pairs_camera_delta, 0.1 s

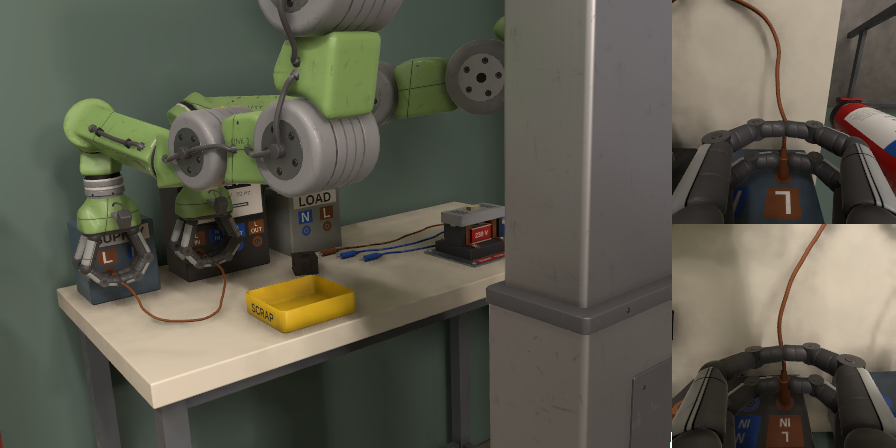R -222 73 1185, 4 97 26, -83 18 -53, 0, tips 18 -5 129, 18 4 129, -18 11 128, -18 -11 128. L -354 99 1100, 6 97 24, -83 18 -53, 0, tips 19 5 129, 18 -5 129, -18 -11 129, -18 11 129. Base. Camera 1218, -6 -97 -23

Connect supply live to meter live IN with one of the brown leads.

R: position x=-5 y=-5 z=+9 rotation rx=+0.4 ry=-0.2 rz=+0.4 thumb thumb_x=+0 thumb_y=+19 thumb_z=-15 index index_x=+0 index_y=-28 index_z=-25 middle middle_x=+0 middle_y=-29 middle_z=-23 ring ring_x=+0 ring_y=+29 ring_z=-23 | L: position x=-5 y=-3 z=+6 rotation rx=+0.1 ry=+0.1 rz=+0.3 thumb thumb_x=+0 thumb_y=-19 thumb_z=-17 index index_x=+0 index_y=+29 index_z=-27 middle middle_x=+0 middle_y=+29 middle_z=-24 ring ring_x=+0 ring_y=-29 ring_z=-25 | base forward=+0 left=+0 turn_left=+0.0
